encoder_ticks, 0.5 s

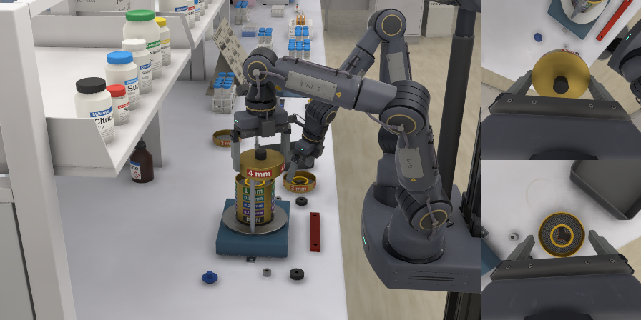R joints -34 13 -24 133 -49 34 77, 366 -211 60, 26 -14 -95, -48 -88 0, 110. L joints 17 17 31 65 -29 104 -56, 455 304 330, 0 0 -100, -89 -46 0, 106. Torso joints 534. Base. Camera 366 1584 937, 10 -90 -43, -99 -10 -1
1665,2198,1772,3559,1492,2432,2929,110,2242,2236,2397,2788,1720,3229,1409,106,534,0,0,2048

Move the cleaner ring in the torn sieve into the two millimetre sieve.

1665,2200,1772,3559,1492,2431,2928,66,2242,2236,2397,2787,1720,3230,1409,92,534,0,0,2048
